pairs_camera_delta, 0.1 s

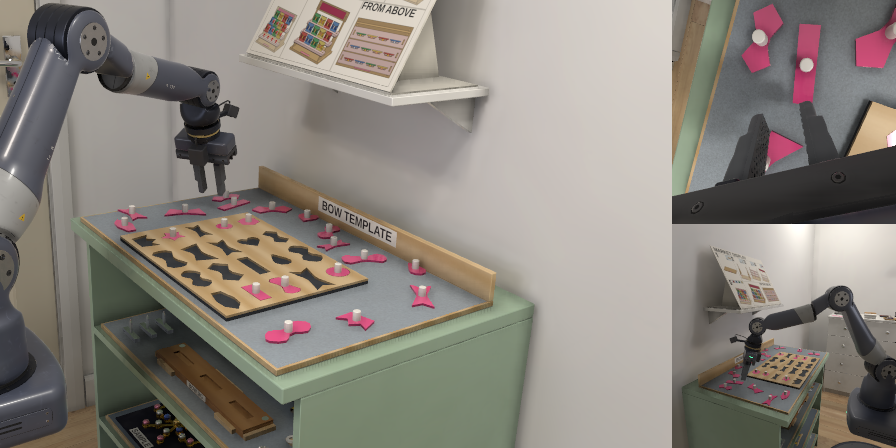R -252 -75 1680, 4 81 58, 95 15 -27, 30. Base. Camera 568, 5 -94 -34

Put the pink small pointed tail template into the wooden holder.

position x=+11 y=-12 z=+38 rotation rx=+2.3 ry=-6.8 rz=-2.8 | base forward=+0 left=+0 turn_left=+0.0
